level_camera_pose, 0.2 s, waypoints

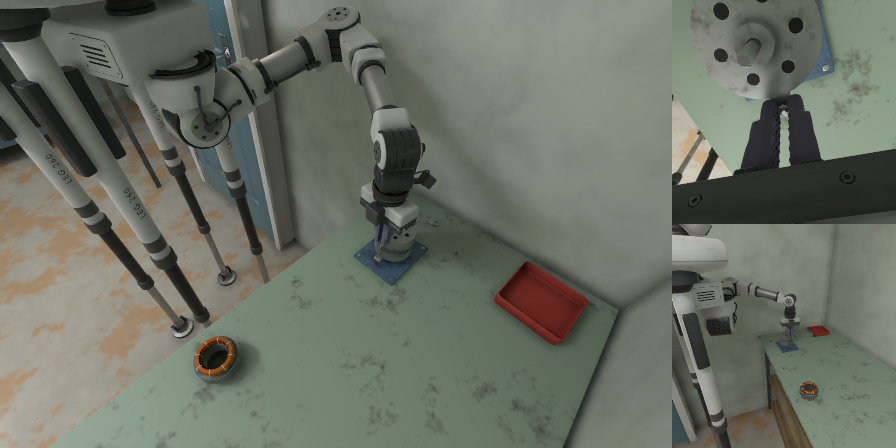R 106 517 434, 1 100 0, 62 -1 -79, 9. Base. Camera 624, 1 74 68, 100 -1 0
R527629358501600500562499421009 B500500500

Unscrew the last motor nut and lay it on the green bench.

R527629359501600500590499457006
